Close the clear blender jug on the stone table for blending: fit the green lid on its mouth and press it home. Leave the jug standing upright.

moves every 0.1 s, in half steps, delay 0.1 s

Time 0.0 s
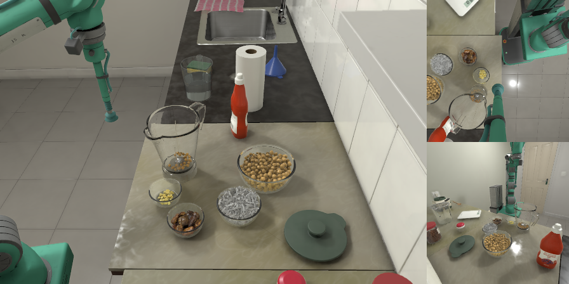C539 R432624430500600500401500485040e357583381

hold
R508500497
R521504495
R546512486
R574518478500500498500
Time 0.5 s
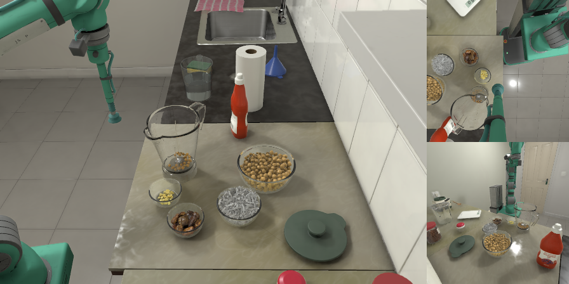C539 R435625429500600500401500485040e358583382

R590524474
R597524471499500496500
R599526471
R597524471499500496500
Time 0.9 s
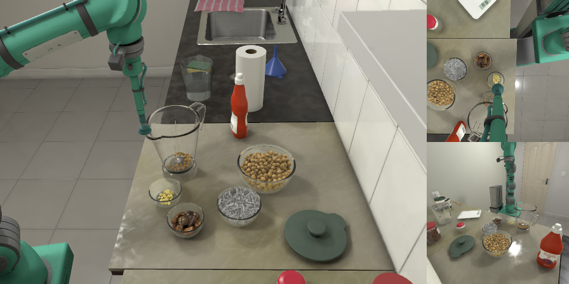C539 R455630423501600500401501485040e369584386

R599524471501500496500
R599524471501500494500
R597524471
R597524471499500496500
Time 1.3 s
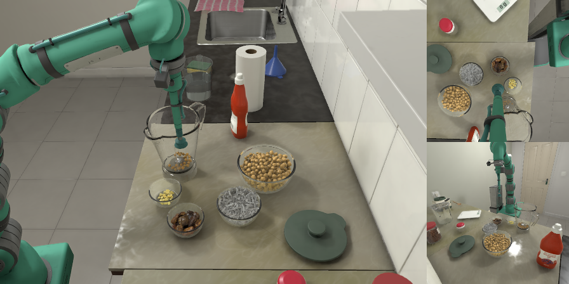C539 R477636416503600501401503485040e385588389

R597524471499500496500
R597524471501500494500
R591522472
R582520473499500496500
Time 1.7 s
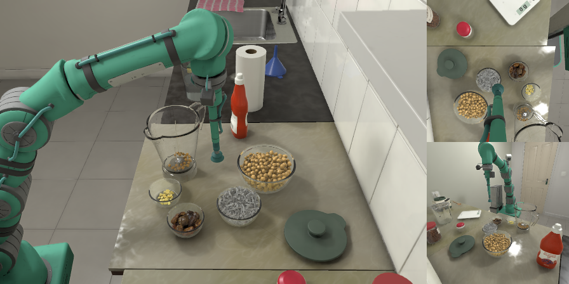C539 R499642409505600501401505485040e404596391

R576518478499500496500
R563516482
R551514485501500496500
R544512486
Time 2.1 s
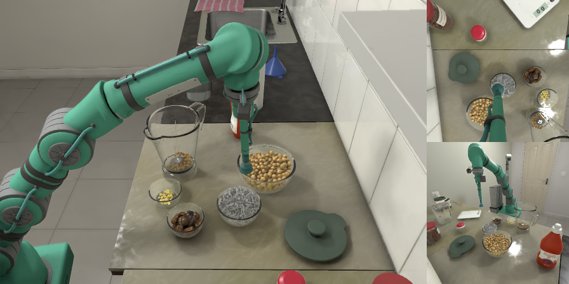C539 R515646404507600501401507485040e422608391

R546514486501500494500
R565530485501500490500
R576544478500500486500
R578564478500500488500
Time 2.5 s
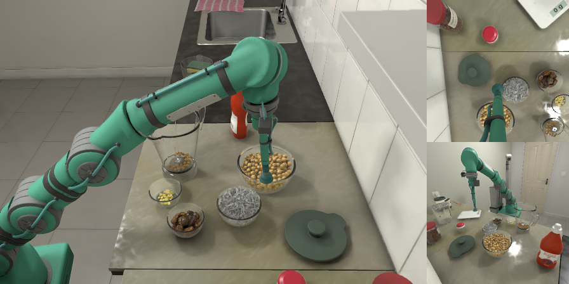C539 R528652400512599501402512485040e433620390

R569570483501500490500
R560582488
R548586490
R533584494500500502500
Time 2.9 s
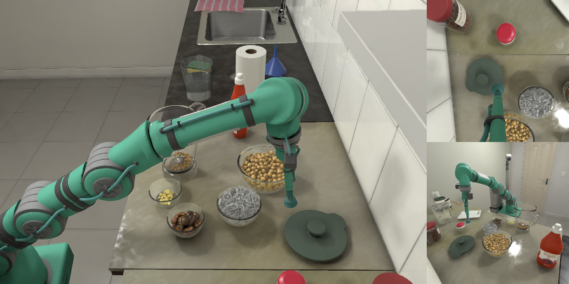C539 R542670397517599502403517485040e440629388

R521572497499500504500
R512552500499500504500
R504528501
R500510502
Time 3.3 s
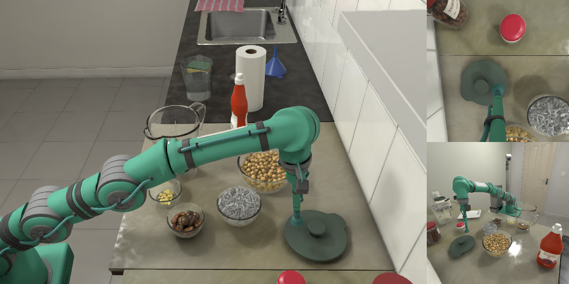C539 R547685396514599502402514485040e445638387

hold
hold
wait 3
R496496501
R494494501
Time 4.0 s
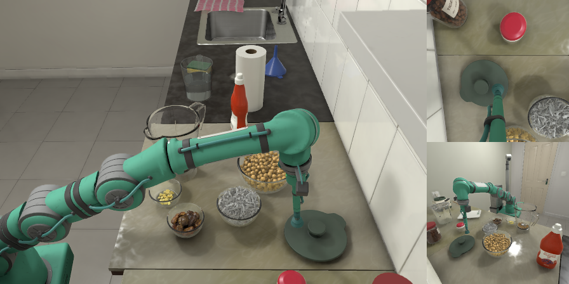C539 R547686396514599502402514485040e444637387

hold
hold
hold
hold
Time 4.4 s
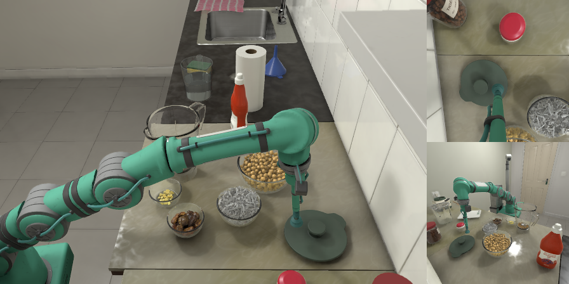C539 R547685396514599502402514485040e444636387

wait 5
Re512528502
Re516538502
Re510516501
Re510514503
Re512522502
Re526554504
Re540588505
Re548612505
Re556630506
Re554630505
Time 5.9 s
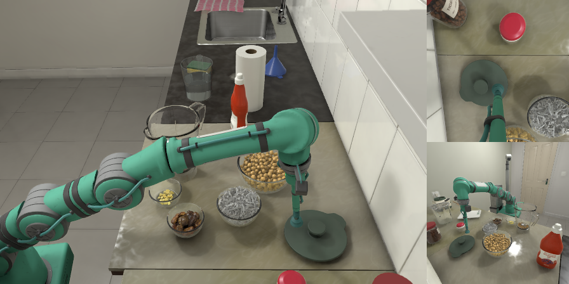C539 R547685396514599502402514485040e444636387

Re558638506
Re542600506
R494492503500502500500e520538503
hold
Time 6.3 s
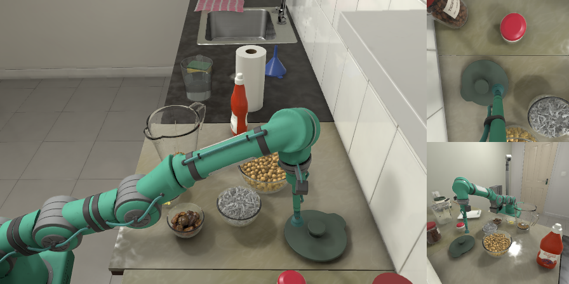C539 R547685396514599502402514485040e451653388

hold
Re496488499
hold
hold
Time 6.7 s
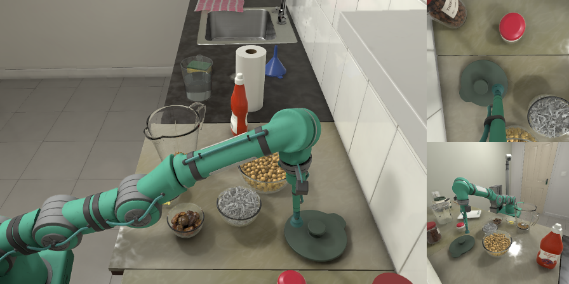C539 R547685396513599501402513486040e451653388

hold
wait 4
Re460402497
hold
Re466422497
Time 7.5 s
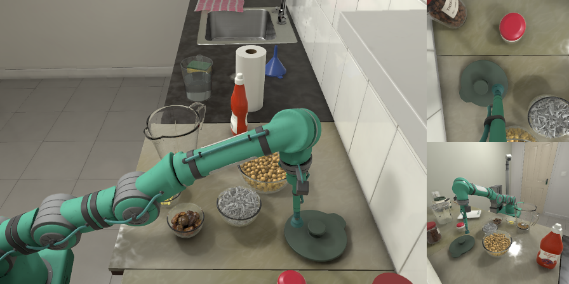C539 R547686396513599501402513485040e449648388

hold
Re494488499
hold
hold
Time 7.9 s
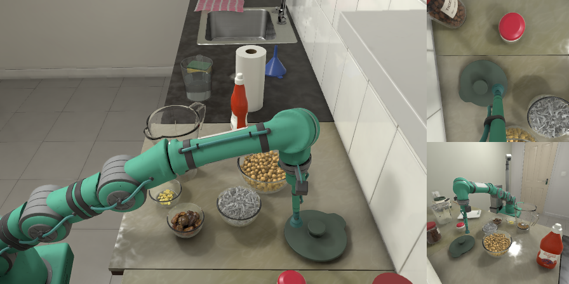C539 R547686396513599501402513486040e445638388

hold
hold
Re508516501
Re502504500
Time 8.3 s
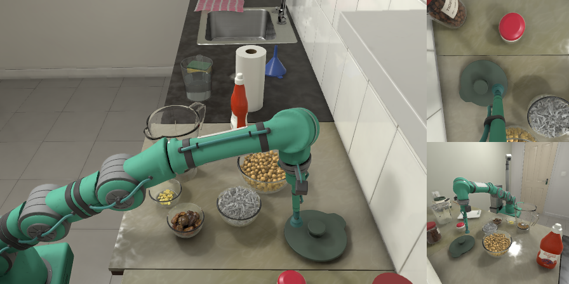C539 R547685396513599501402513486040e444637388

Re498494500
Re502500500
R494504501499500504500e524550501
R492510501499500506500e522550503
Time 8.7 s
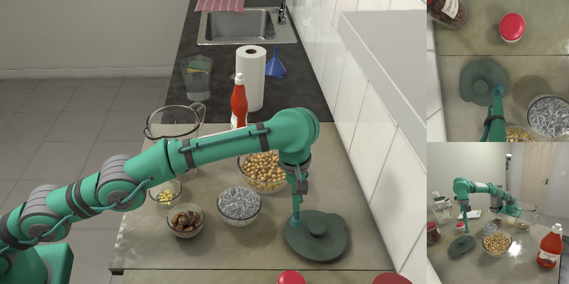C539 R547685396513599501402513486040e445638388

R498528502e512520502
R502534502500500502500e496490499
R502540502e488474498
R502534500e488476498
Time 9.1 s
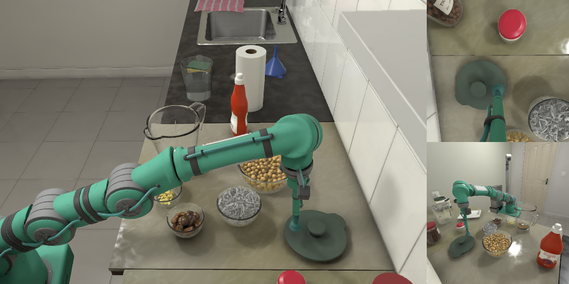C539 R547691396510600501402510486040e447644388

R502526500
R502520500500500500460
R500512502
R500508500
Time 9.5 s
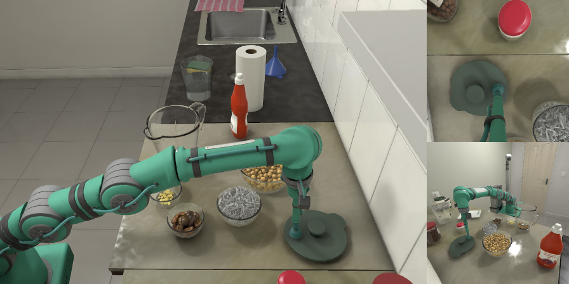C539 R547698396509600501402509486040e446641388

R498504500
R498504500
R498502502
hold
